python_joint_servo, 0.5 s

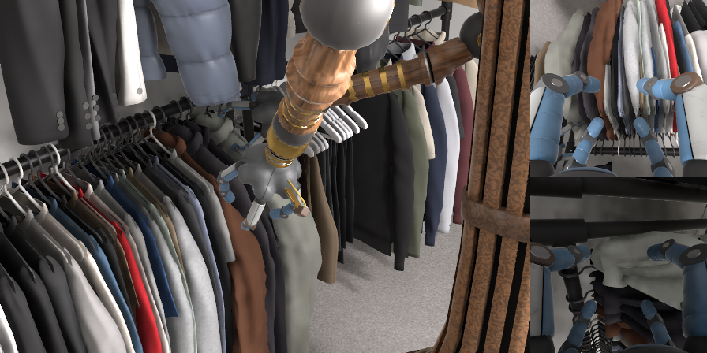R joints -79 4 44 73 -68 -32 -58, 687 64 986, 90 7 -43, -36 68 -64, 118, tips 0 -69 179, 69 0 179, 0 69 179, -68 0 179. L joints -64 -67 22 117 -11 -28 11, 334 381 986, 56 -12 -82, -42 81 -41, 79, tips 0 50 179, 50 0 179, 0 -49 179, -50 0 179. Torso joints 721. Camera -543 1227 1636, 63 -64 -43, -73 -68 -5
right.servo_j([-1.380, 0.062, 0.759, 1.266, -1.191, -0.552, -1.013])
right.gripper.move(0.118)
right.move_thumb(0.000, -0.069, 0.179)
right.move_index(0.069, 0.000, 0.179)
right.move_middle(0.000, 0.069, 0.179)
right.move_ring(-0.068, 0.000, 0.179)
left.servo_j([-1.112, -1.162, 0.384, 2.048, -0.188, -0.480, 0.190])
left.gripper.move(0.079)
left.move_thumb(0.000, 0.050, 0.179)
left.move_index(0.050, 0.000, 0.179)
left.move_middle(0.000, -0.049, 0.179)
left.move_ring(-0.050, 0.000, 0.179)
torso.move(0.721)

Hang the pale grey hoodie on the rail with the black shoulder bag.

right.servo_j([-1.242, 0.192, 0.796, 1.095, -1.381, -0.407, -0.954])
right.move_index(0.068, 0.000, 0.179)
right.move_ring(-0.069, 0.000, 0.179)
left.servo_j([-1.110, -1.162, 0.382, 2.049, -0.190, -0.481, 0.190])
left.gripper.move(0.080)
left.move_middle(0.000, -0.050, 0.179)
